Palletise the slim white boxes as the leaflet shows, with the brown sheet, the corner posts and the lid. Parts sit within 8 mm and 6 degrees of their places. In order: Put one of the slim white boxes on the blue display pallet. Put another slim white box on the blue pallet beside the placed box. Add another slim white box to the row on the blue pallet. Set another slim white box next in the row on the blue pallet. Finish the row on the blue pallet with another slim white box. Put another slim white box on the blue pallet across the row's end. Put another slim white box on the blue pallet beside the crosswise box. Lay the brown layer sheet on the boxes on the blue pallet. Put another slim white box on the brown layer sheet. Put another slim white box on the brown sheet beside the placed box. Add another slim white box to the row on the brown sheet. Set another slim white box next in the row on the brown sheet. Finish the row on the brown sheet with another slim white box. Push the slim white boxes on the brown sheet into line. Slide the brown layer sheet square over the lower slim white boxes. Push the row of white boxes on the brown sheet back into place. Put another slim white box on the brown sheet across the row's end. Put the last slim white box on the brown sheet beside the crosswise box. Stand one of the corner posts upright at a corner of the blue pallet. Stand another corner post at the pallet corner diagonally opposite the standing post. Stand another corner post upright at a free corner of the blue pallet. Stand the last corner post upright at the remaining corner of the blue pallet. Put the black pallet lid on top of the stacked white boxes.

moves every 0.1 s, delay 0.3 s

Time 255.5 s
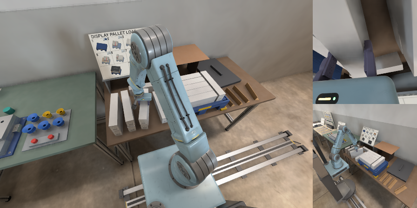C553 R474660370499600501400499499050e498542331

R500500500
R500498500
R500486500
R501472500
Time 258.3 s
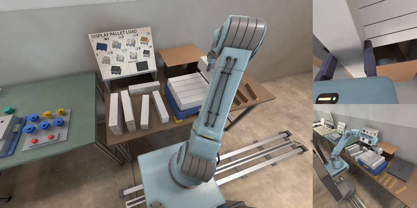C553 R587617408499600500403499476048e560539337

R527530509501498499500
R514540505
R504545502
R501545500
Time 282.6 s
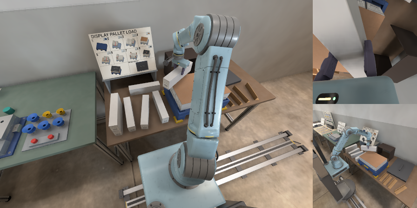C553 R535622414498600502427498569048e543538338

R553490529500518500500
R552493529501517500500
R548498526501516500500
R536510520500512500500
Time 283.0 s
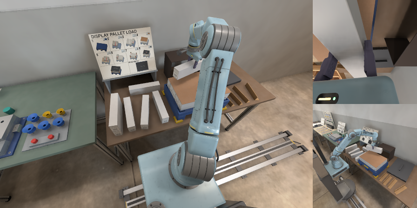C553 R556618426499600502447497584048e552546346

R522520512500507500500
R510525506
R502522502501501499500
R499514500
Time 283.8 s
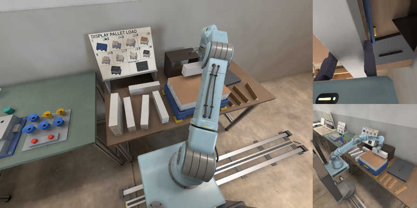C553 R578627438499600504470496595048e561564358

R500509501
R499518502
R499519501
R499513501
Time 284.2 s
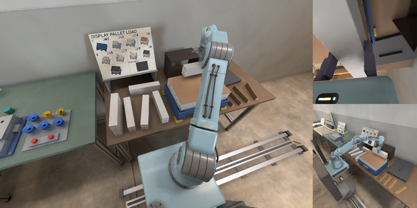C553 R578627438499600503470496595048e561565358

R500506500
hold
hold
R500501501500500500511
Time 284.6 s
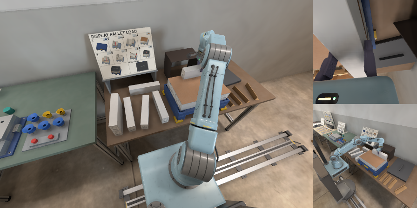C553 R578634439499600503470496595048e561567360

hold
R499501501
R500500501
hold
R500500500
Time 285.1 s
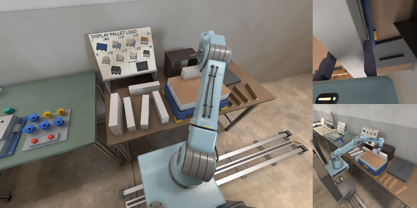C553 R578635439499600503470497595056e561568360

hold
hold
hold
R500488500
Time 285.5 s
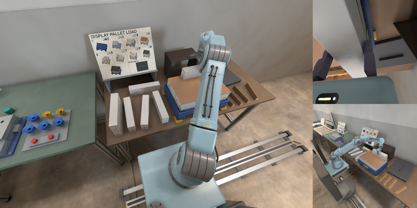C553 R578635439499600503470497595060e561568360

R499476500
R493472496500498500500
R485477492499496500500e495482489
R470486484500492500500
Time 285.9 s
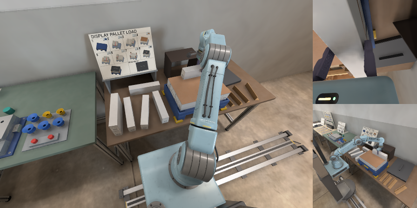C553 R578631439499600503470497595060e561567360

R457495477500488500505
R447502473500486500500
R446506472499486500500
R445507471499485500500
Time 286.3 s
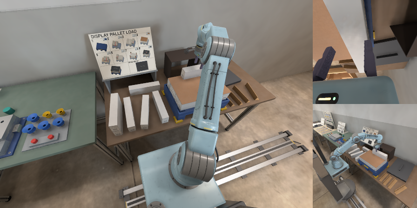C553 R568623434499600503461497592060e558559355

R445507471500485500500
R446507471500486500500
R446507471499486500500e482486486
R445507471499485500500e482489488
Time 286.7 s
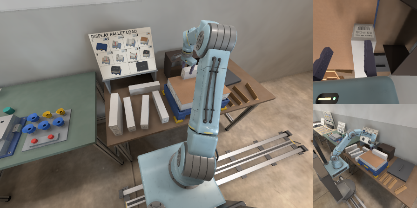C553 R545626422499600503442497581065e549546346

R446507472500485500500e480490490
R445507471500485500500e478492491
R446508471499485500500e478494492
R446508471499485500500e478496494
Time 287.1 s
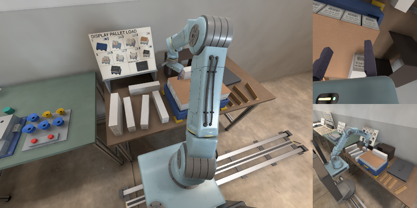C553 R521629409498600502426497567065e540539340

R446507472500486500500e477498495
R445507472500486500500e476500495
R446507472500486499500e475501496
R445508471500485500500
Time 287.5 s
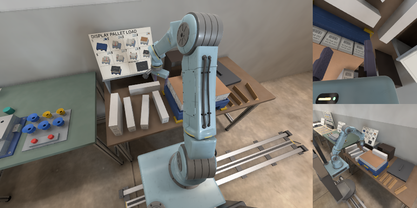C553 R498632396498600501413498548065e530536336

R446508472500485500500
R446508472500485500500
R446507472500486500500
R446507471500486500500
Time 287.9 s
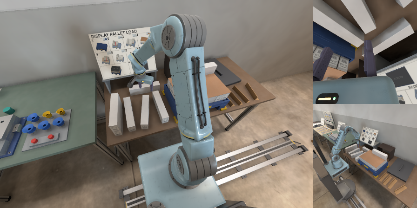C553 R474636383498600501404498528065e519536334

R445507471500485500500
R445507471500485500500e469514499
R448508473500486500500
R453509475500487500500
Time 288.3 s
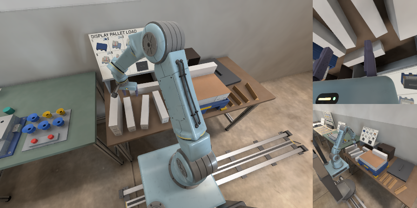C553 R450639370499600501400499506065e506539333

R462509480500490500500
R476511487500493500500
R489512495
R497507499
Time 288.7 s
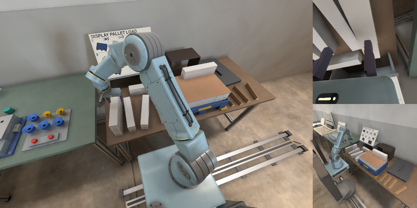C553 R429642359499600501401499486065e493546332

hold
hold
R500500500
hold
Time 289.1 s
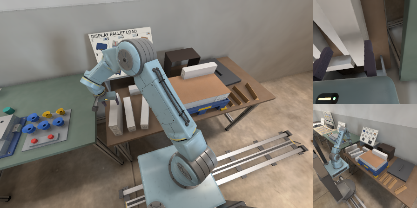C553 R424646357499600501402499482065e487550332

R500508500
R501522501
R501531501
R502531500
R502522500500500500492
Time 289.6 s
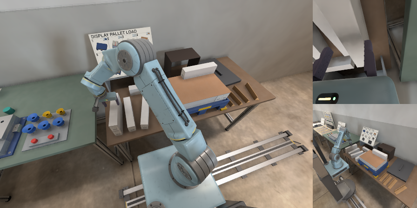C553 R424648357499600501402499482065e486550332

R503511501
R504504501500500500476
R504501500
R502500500
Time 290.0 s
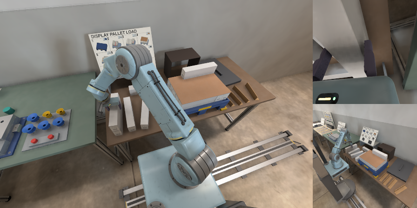C553 R425660357499600500402499482062e483556335

R501500500
hold
hold
R501486500
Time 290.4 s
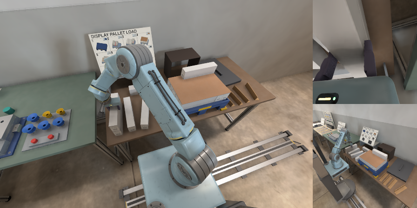C553 R426660357499600500402499482049e484556335

R502472500e512485495
R507463501500502500500e517480494
R515463504500504500500
R533468506500508500500
R550476509500512500500
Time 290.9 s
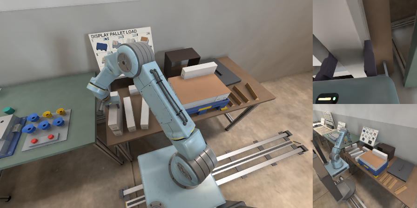C553 R426654357499600501402499482048e486553334

R558484511500514500500
R562487512500515500500
R563489511500516500500
R562489512499516500500
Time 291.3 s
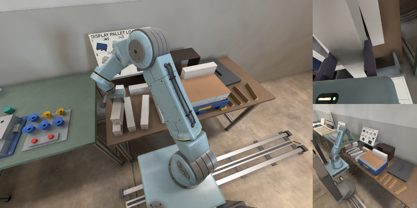C553 R440641360499600501400499493048e498541330

R561489513499515500500
R562489515500515500500e534487491
R561489517500516499500e532490492
R560489518500516499500
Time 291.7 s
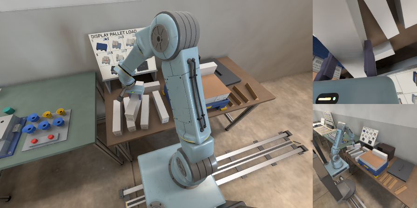C553 R467636365498600501401498517048e514532326

R559489520500515500500
R560489522500515500500
R560489524500516500500
R558489525500516500500
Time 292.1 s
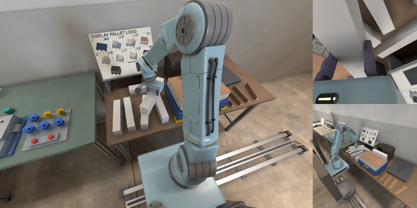C553 R493631372499600501408499540048e528527322

R557489527500515500500
R555490529500515500500
R555490530500515499500
R555490531500515499500e521511515
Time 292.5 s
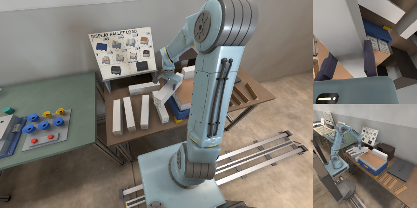C553 R519626383499600502420498560048e538526321

R554490533500515500500
R554490535500515500500
R553490535501515500500
R553490535501515500500
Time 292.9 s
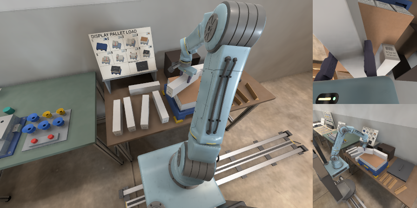C553 R543622396499600501436499577048e547529326

R552492534500515500500
R547497532500514500500
R536509525501510500500
R523519515501506499500
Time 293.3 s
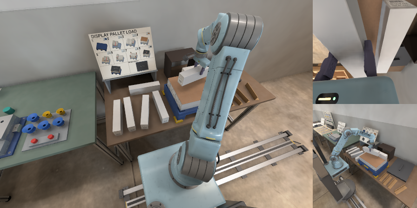C553 R567617412499600502455498589048e555537336

R511524507500503499500
R503523502
R500514500
R499504500
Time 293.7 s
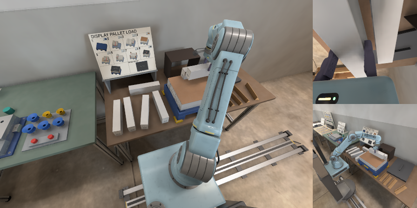C553 R583620422499600502469498595048e562549346

hold
hold
hold
hold
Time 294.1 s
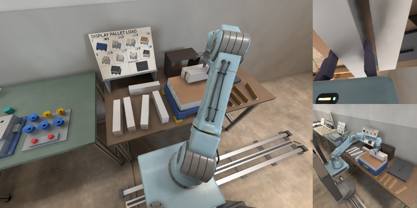C553 R584627423500600502470498595048e563551348

hold
R500499500
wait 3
R499508501e504503501
R498515501
R499517501
R499512500
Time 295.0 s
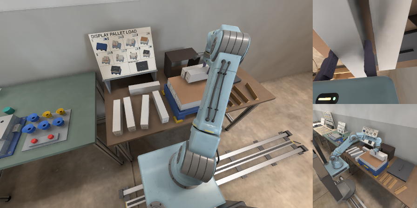C553 R583627423500600502470498595048e563551348

R500506500
hold
R500500500500500500500
hold
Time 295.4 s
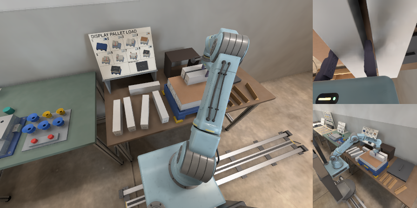C553 R583633424500600502470498595048e564553349

R500500500500500500511
R500500501
R500500502
hold
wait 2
